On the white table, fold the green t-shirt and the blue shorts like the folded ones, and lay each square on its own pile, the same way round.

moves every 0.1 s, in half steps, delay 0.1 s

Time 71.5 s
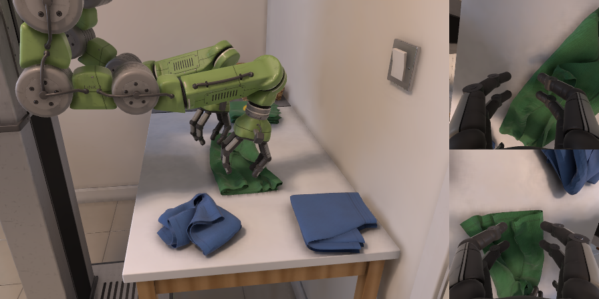C527 R509626466476597497404475487056t519464647i518536646m482536647r482464647e451564445 L485626515480597486580525555043t518530647i518470646m482470647r482530647e422577531

R522498504t500498500i500502500 L516482509500504500500
R528498506 L517490511500504500500
R533498507 L518496512
R536498507 L521498513500504500500
R536498507 L523500516500504500500
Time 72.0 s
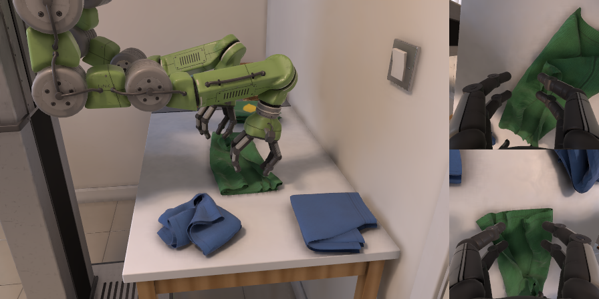C527 R517625468475597497404475487060t519462647i518538646m482538647r482462647e460562447 L490623518479597487582525552043t518530647i518470646m482470647r482530647e427574531

R535498506 L524500518501504497500
R532498505 L524500518501504497500
R528498506 L523500516500504500500
R525500505 L520500516
R519502504 L516500513500502500500
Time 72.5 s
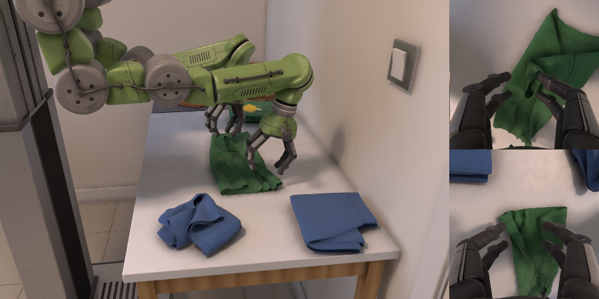C527 R526625469475597497404475487060t519462647i518538646m482538647r482462647e468560449 L497624522479597488584525549043t518530647i518470646m482470647r482530647e434573532

R517508503 L513502508500504500500
R514516503 L508502504
R511522502 L504506502
R506524501 L503510501
R503520501 L502514499
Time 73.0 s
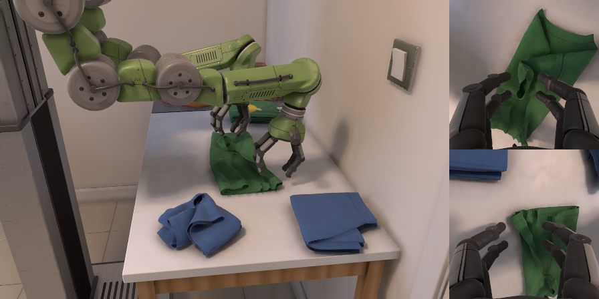C527 R531629470475597497404475487060t519462647i518538646m482538647r482462647e472561450 L500625524478597488584525547043t518530647i518470646m482470647r482530647e436573532

R497518499 L500516500
R494516499 L500516500
R492516498 L500516500
R490512499 L497512499
R490504499 L493506497
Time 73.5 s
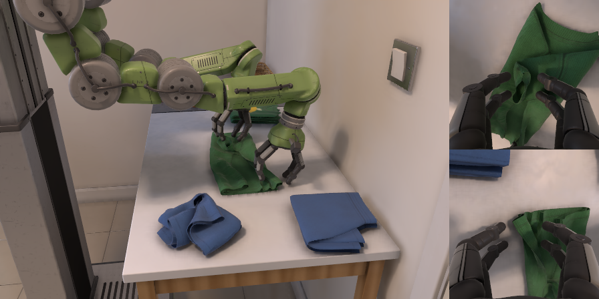C527 R530635470476597497404475487060t519462647i518538646m482538647r482462647e472564450 L500630524478597488584525548043t518530647i518470646m482470647r482530647e437576532

R489498498 L492502496
R489498498 L492500496
R487500499 L492500496
R487498499 L489500495
R486498497 L489498495
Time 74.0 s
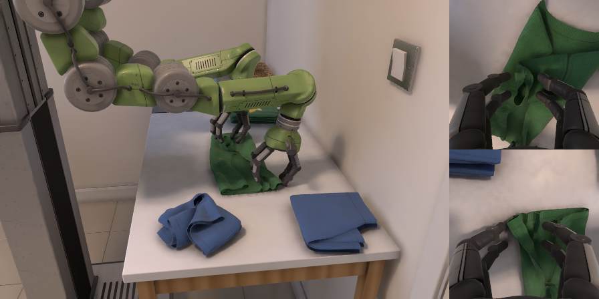C527 R528635470476597497404476487060t519462647i518538646m482538647r482462647e470565450 L499631524478597488584525548043t518530647i518470646m482470647r482530647e436577532

R484498498 L489498495
R484496498 L489500495
R486494497 L489500495
R486494497 L489500495
R484490498 L488500493
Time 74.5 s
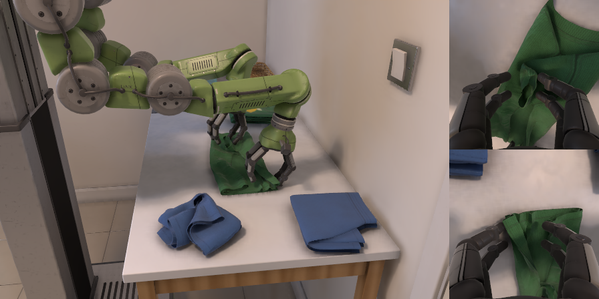C527 R524635469476597497404476487060t519462647i518538646m482538647r482462647e465566449 L496631522478597488584525548043t518530647i518470646m482470647r482530647e433577532

R484488498 L488500493
R486488497 L488500493
R484490498 L487500492
R483490497 L486500493
R483490497 L487500494
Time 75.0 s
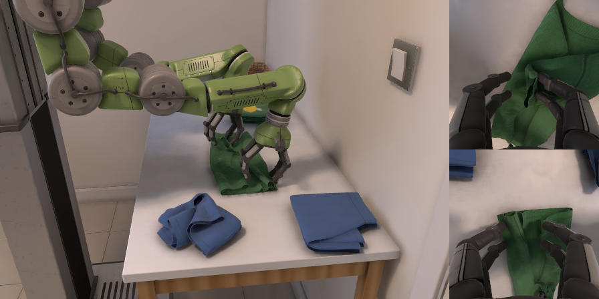C527 R521632469476597497404476487060t519462647i518538646m482538647r482462647e462566448 L494631520478597488584525548043t518530647i518470646m482470647r482530647e431578531

R482492498 L488500493
R483494499 L487502492
R482498498 L488500493
R482500498 L488500493
R484502498 L487500494
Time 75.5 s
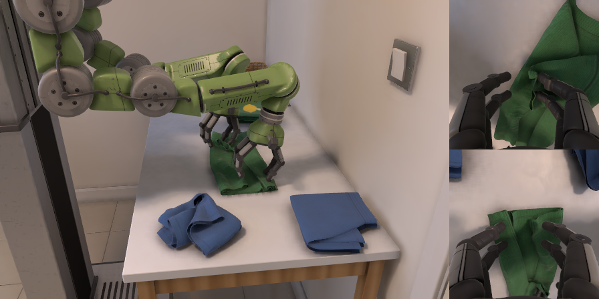C527 R516631468476597497404476487060t519462647i518538646m482538647r482462647e457567447 L491631518478597488584525548043t518530647i518470646m482470647r482530647e427579531

R484502498 L487500494
R482502498 L488500493
R484502498 L488500493
R484502498 L489500495
R486502497 L491498494
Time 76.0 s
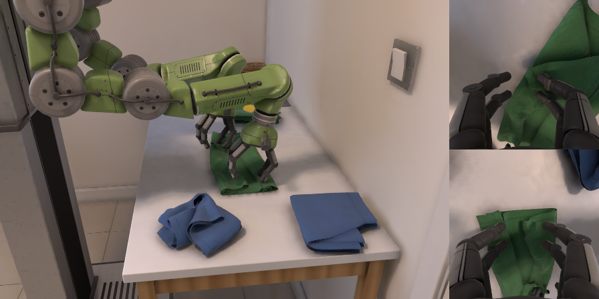C527 R513632468476597497404476487060t519462647i518538646m482538647r482462647e454568446 L488632517478597488584525548043t518530647i518470646m482470647r482530647e425579531

R486502497 L491500494
R487500499 L491500497
R487502499 L491500497
R489500498 L492500496
R489500498 L492500496
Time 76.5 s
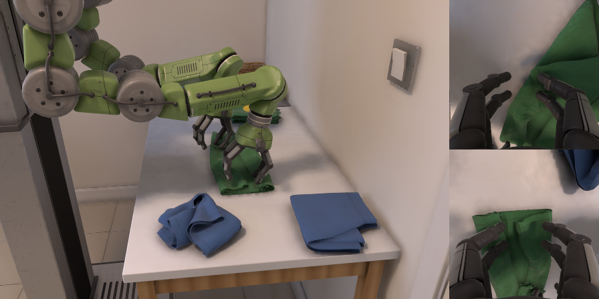C527 R509632467476597497404476487060t519462647i518538646m482538647r482462647e451569445 L486632516478597488584525548043t518530647i518470646m482470647r482530647e423580531

R492500498
hold
hold
hold
R497492499501500497500 L498492501501508497500
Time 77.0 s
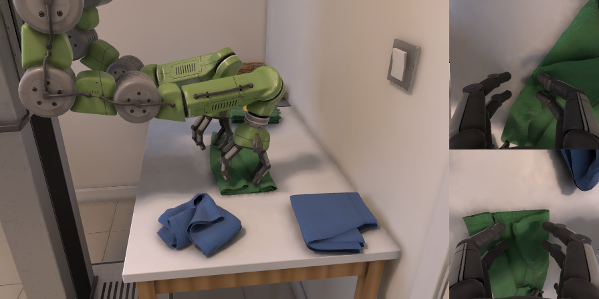C527 R508632467476597497404476487060t519462647i518538646m482538647r482462647e450569445 L485632515478597488584525548043t518530647i518470646m482470647r482530647e422580531

R495482496500500493500 L498484504502514496500t500498500i500502500m500502500r500498500
R496478493501500490500 L496480505502516496500t500493499i500509498m500510498r500490498
R496478493502500492500 L497478507501518494500t500487497i500519495m500519495r500480495
R496478493502500492500 L500478507501520494500t500499500i500501500m500501500r500499500
R496478493501500490500 L502480506502518496500t500502501i500496502m500496502r500504502
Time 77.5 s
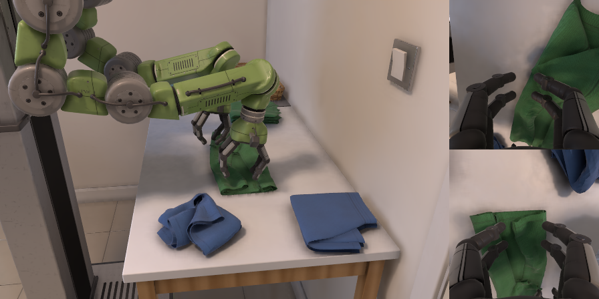C527 R508627466483599498402483487060t519462647i518538646m482538647r482462647e445569443 L485627517481598492592520534022t518520645i518483644m482482644r482517644e421576531

R497486495e491514497 L501488504502512499500i500492503e497476499
Re503528501 Lm500497501e498478501
Lr500501500
hold
L497498499
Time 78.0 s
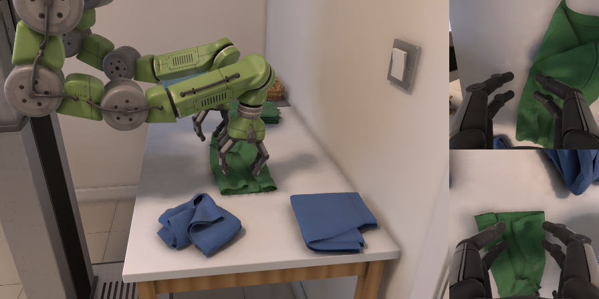C527 R508626465486599498402486487060t519462647i518538646m482538647r482462647e443572443 L486626517481598494594520529034t518525647i518475647m482475647r482525647e421573531

hold
R497498499 Lt500498500i500502500m500502500r500498500
R497490495499502496500 L498494504501508497500t500496499i500506498m500506498r500494498
R496480491501502490500 L500488507501518494500t500499500i500502500m500502500r500498500
R492476488502500489500 L499486510501524494500
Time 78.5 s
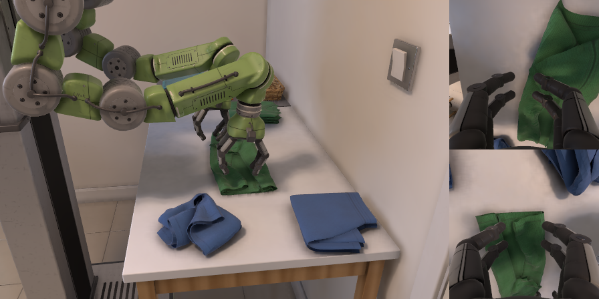C527 R507624465488599498401488488060t519462647i518538646m482538647r482462647e443572442 L485625518482598495595518525028t518522646i518478646m482478646r482522646e421572531

R492478488501500487500 L499488510499526496500
R493480486501500487500 L501490512498526497500
R493482486501500490500 L502492513499526498500
R493482483500500493500 L503490512499528498500
R493482483500500493500 L503492512498530497500
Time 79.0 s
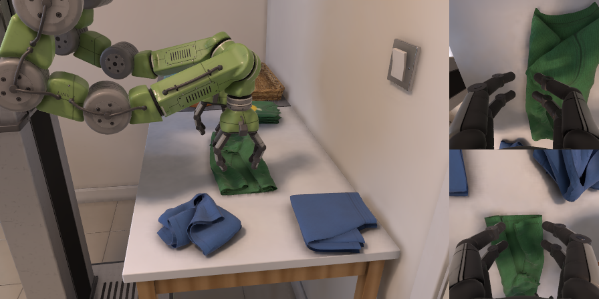C527 R506619461499600499401499488060t519462647i518538646m482538647r482462647e435573440 L486622521485599498599515500030t518523646i518477647m482477647r482523647e420570531

R491482482502500492500 L502492513499530496500
R489482481502500492500 L502490513499530496500
R490482478500500493500 L503490515498530497500
R492484477500500493500 L503492515498532497500
R491484475502500492500 L503494515499532498500
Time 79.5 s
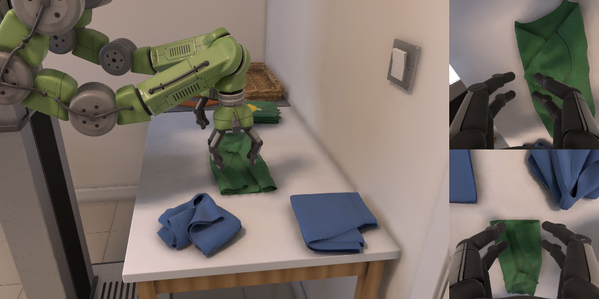C527 R504614455507600501401507488060t519462647i518538646m482538647r482462647e429573437 L488620525488599500595512472030t518523646i518477647m482477647r482523647e419567531

R488484474502500492500 L506492516498532497500
R488484474499500491500 L506492516498532497500
R487484473499500491500 L504494517499532496500
R486484471502500492500 L505494518499530496500
R487486470502500492500 L506494516498530497500
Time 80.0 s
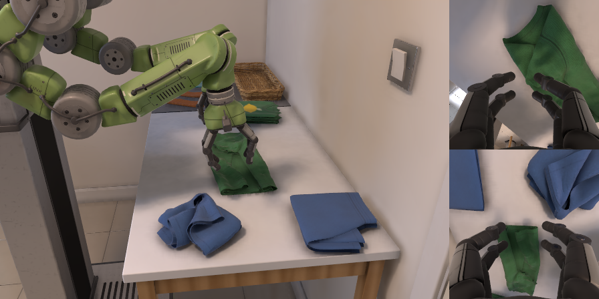C527 R502610448515599502402515488060t519462647i518538646m482538647r482462647e422573435 L489618530491600502582509444030t518523646i518477647m482477647r482523647e419566532

R487488470500500493500 L506494516498532497500
R487488470500500493500 L507494517498530497500
R486490468500500493500 L506494516498530497500
R484490470500500493500 L506496516498530497500
R484490470500500493500 L504496517499528498500
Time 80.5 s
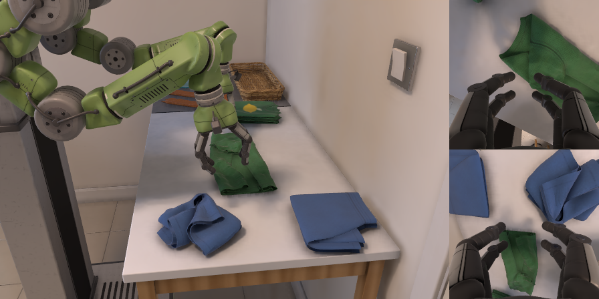C527 R498606439523597503403523488060t519462647i518538646m482538647r482462647e413574434 L492617535495600502560505420030t518523646i518477647m482477647r482523647e419566533

R497498499500500500500 L497498499500500500500
hold
hold
hold
R498500501
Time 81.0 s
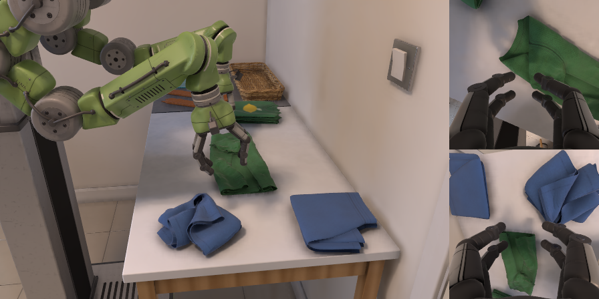C527 R498606439523597503403523488060t519462647i518538646m482538647r482462647e413574434 L492617535495600502560505420030t518523646i518477647m482477647r482523647e419567533

hold
Re504510499
Re510526501 Le500502500
Re517536501 Le500498500
Re517536501 Le500494500
Re517534501 Le499496498
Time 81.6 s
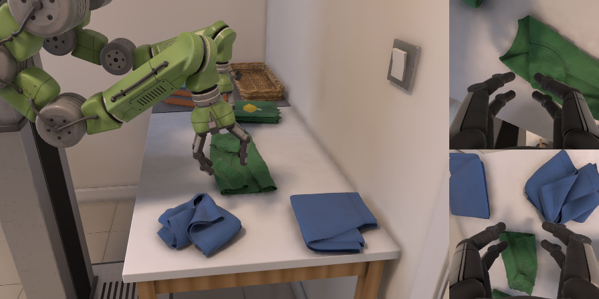C527 R498606439523597503404524488060t519462647i518538646m482538647r482462647e416581435 L491617535495600502560505420030t518523646i518477647m482477647r482523647e419567533

Re517530501 L498500501t500499500i500501500m500501500r500499500e501498502
R503498493 L501500504500504500500t500497499i500505499m500505499r500495499e501502502
R506498484 L503498508499506498500t500499500i500501500m500501500r500499500e503504501
R510496479 L506500508499508498500e504506502
R513496477 L504502509499510498500e506506501
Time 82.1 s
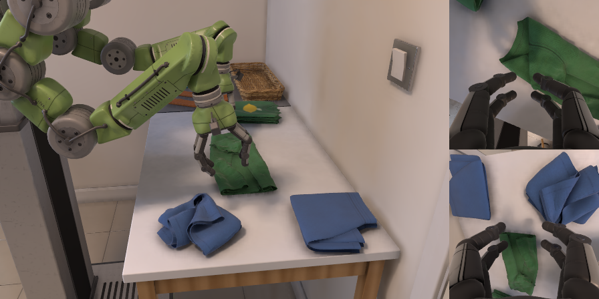C527 R500606437523597503403523488060t519462647i518538646m482538647r482462647e420584435 L492617536495600501558504418026t518522646i518480646m482479646r482520646e419567533

R514498474 L505502511499512498500e504506502
R514496471e509488499 L508502512501514497500r500501500e506512501
R515496468499500498500e509486499 L508504512501514497500e506512501
R514496467 L506504513499514498500e506508501
R513498465 L506508513499516498500e507510503
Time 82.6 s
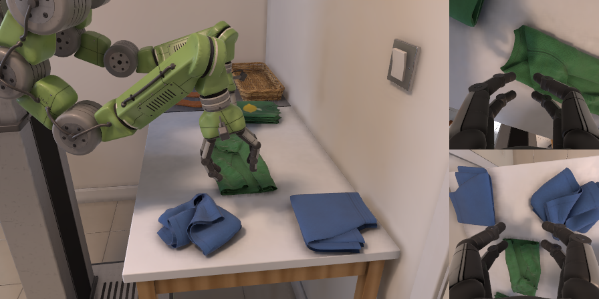C527 R504606429523597503404523488060t519462647i518538646m482538647r482462647e423582434 L495618539497600501547503412028t518522646i518479647m482479647r482522647e421570534

R513498462 L508508512499516498500e504510502
R513496462 L508508512499516498500e504508502
R511496462501500497500 L507512510499516498500
R509498460 L505514511498516497500
R507500460 L505512511499516496500
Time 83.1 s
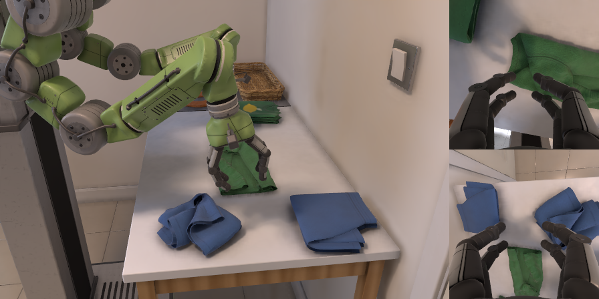C527 R508605420524597503404524488060t519462647i518538646m482538647r482462647e427582433 L497621542498600501535501406028t518522646i518479647m482479647r482522647e422571534

R507498460 L506514508501516497500
R507498460 L504514507499514498500
R505498461 L504516507499512498500
R504498463 L504520507500508500500
R504500466 L504524507500508500500
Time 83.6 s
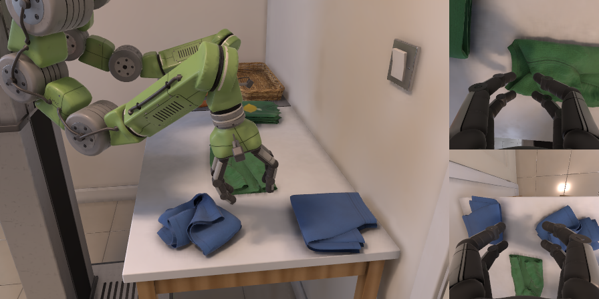C527 R511605407524597504404525488060t519462647i518538646m482538647r482462647e432580429 L499626544500600500520500402028t518522646i518479647m482479647r482522647e423573535

R504498466 L502526506500508500500
R502498467 L501526504502506499500
R502498470 L502524503501504497500
R501500476 L502522503499504498500
R502498477 L499520503500504500500
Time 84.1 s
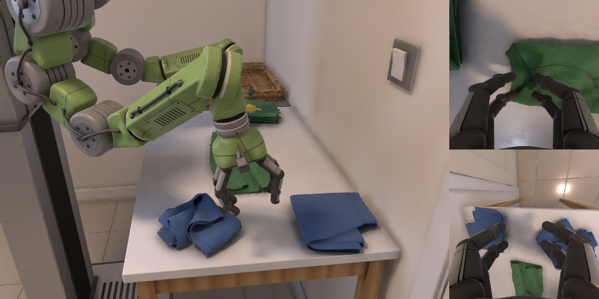C527 R512605399524597504404525488060t519462647i518538646m482538647r482462647e435580427 L500632545500600500515500401028t518522646i518479647m482479647r482522647e424576535

R500498486 L498512501500504500500
L500504500
hold
hold
hold
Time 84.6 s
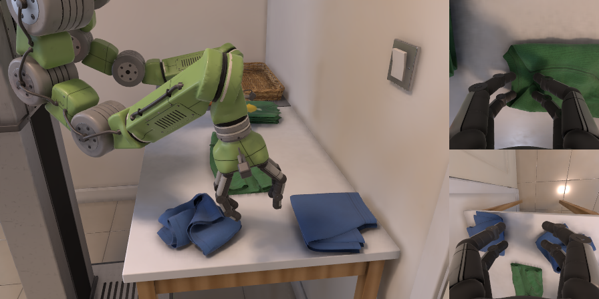C527 R512605396524597503404525488060t519462647i518538646m482538647r482462647e436579426 L500635545500600500513500401028t518522646i518479647m482479647r482522647e424577535

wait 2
L498502501
L498504501
L497504499
L497504499
L498504501
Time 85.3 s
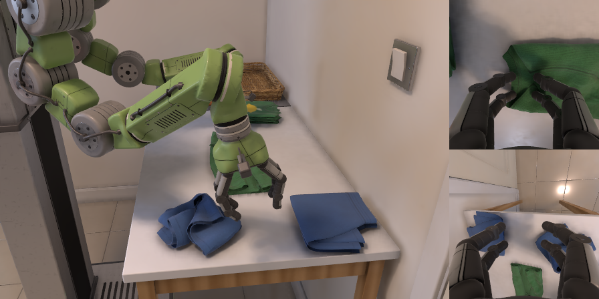C527 R512605396524597503404525488060t519462647i518538646m482538647r482462647e436579426 L500636545500600500513500401028t518522646i518479647m482479647r482522647e424577535

L498504501
hold
L498502501
L498504501
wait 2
L498504501t501500500
Lr500501501
hold
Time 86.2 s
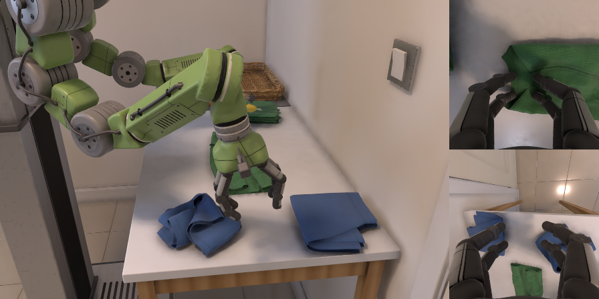C527 R512605396525597503404525488060t519462647i518538646m482538647r482462647e436579426 L500637545500600499513499401027t519522646i518479647m482479647r482521646e424577535

Lt500500501
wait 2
Lr500502501
Lt500501500
L497506502500500500500
L497506502497500499500
L497506502493500500500
L498506504492500498500
L497506502494500499500
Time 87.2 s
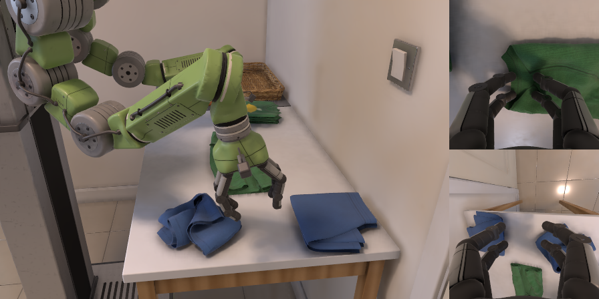C527 R512605396525597503404525488060t519462647i518538646m482538647r482462647e436579426 L500637545500600496512496401027t519522647i518479647m482478647r482521646e424578536

Lr500502501
Li500499500r500502501
Lt500499500i500501500m500501500r500500501
L497506499t500495498i500506498m500506498r500493498
L498506497t500488496i500516495m500516495r500484494
L498506497t500480492i500528488m500528488r500471487
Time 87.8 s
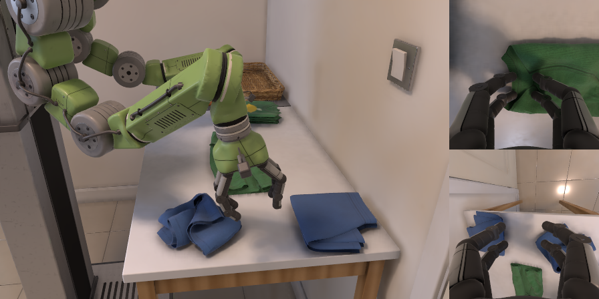C527 R512605396525597503404525488060t519462647i518538646m482538647r482462647e436579426 L500637545501600494512494401022t519519646i518482645m482482645r482519646e424578536

L498504497t500474487i500535479m500535479r500464479
L498502497t500480490i500527484m500527484r500472484
L498502497i500526485
L499504496t500481490i500527484m500528483r500471483
L499506496t500480489i500528482m500530482r500470482
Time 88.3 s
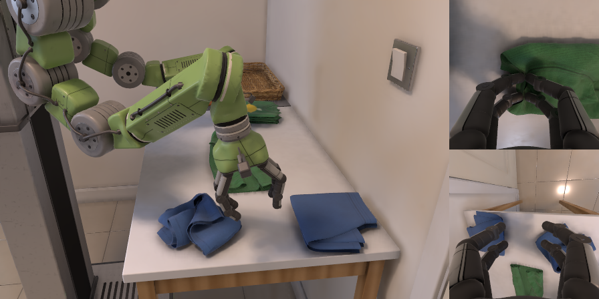C527 R512605396525597503404525488060t519462647i518538646m482538647r482462647e436579426 L501638544501600494512494401000t518509643i518493642m482492642r482508642e424578536

L498506494i500529482
Lt500479489m500531481r500470481
L498506497
L498506497i500530481
Lt500479488r500469481
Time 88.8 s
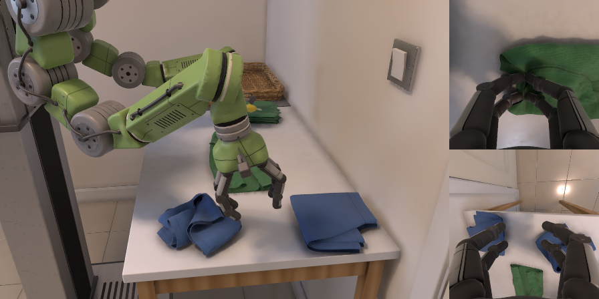C527 R512605396525597503404525488060t519462647i518538646m482538647r482462647e436579426 L501638543501600494512494401000t518508643i518493642m482492642r482507642e424578535

hold
Lm500532480r500469480
Lr500469480
hold
hold
L496506498
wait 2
L497494499
L498488497
L498484494i500531480
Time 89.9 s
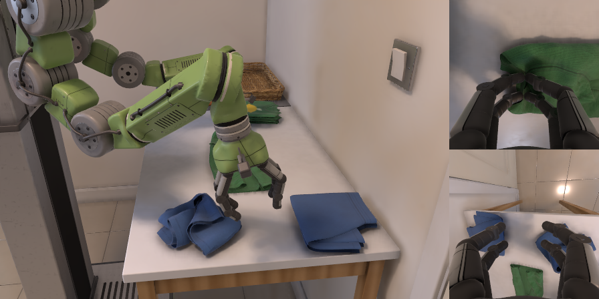C527 R512605396524597503404525488060t519462647i518538646m482538647r482462647e436579426 L501637543501600494512494401000t518508643i518493642m482492643r482508643e424578535

L498480494r500468479
L498476494t500478487
L500476493502500499500
L501476490
L499474488501500502500
